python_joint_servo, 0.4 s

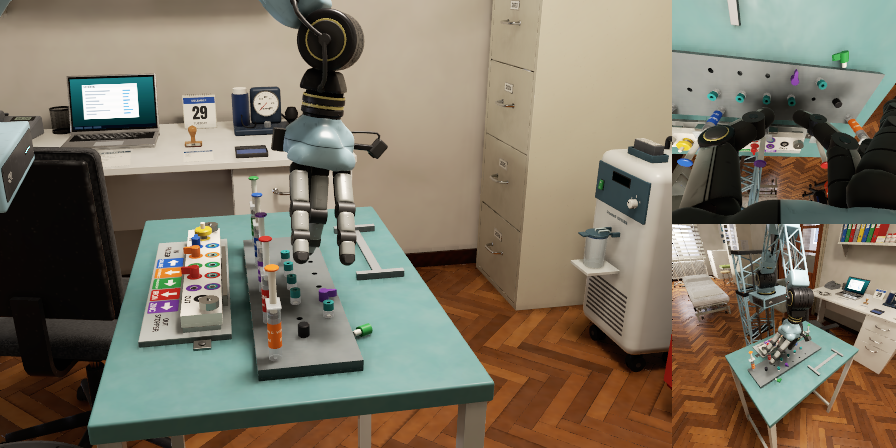R joints 21 35 -8 102 -2 50 66, 604 -319 114, -17 -4 -99, -5 -100 5, 24, tips 0 -25 175, 30 125 157, 0 22 178, -30 123 159. Torso joints 523. Camera 395 -1228 466, 25 91 -34, 96 -27 -1
arm.servo_j([0.370, 0.615, -0.146, 1.788, -0.040, 0.872, 1.158])
arm.gripper.move(0.024)
arm.move_thumb(0.000, -0.025, 0.175)
arm.move_index(0.030, 0.125, 0.157)
arm.move_middle(0.000, 0.022, 0.178)
arm.move_ring(-0.030, 0.123, 0.159)
torso.move(0.523)

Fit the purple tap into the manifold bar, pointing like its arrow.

arm.servo_j([0.397, 0.715, -0.119, 1.736, -0.099, 0.804, 0.999])
arm.move_ring(-0.030, 0.125, 0.156)
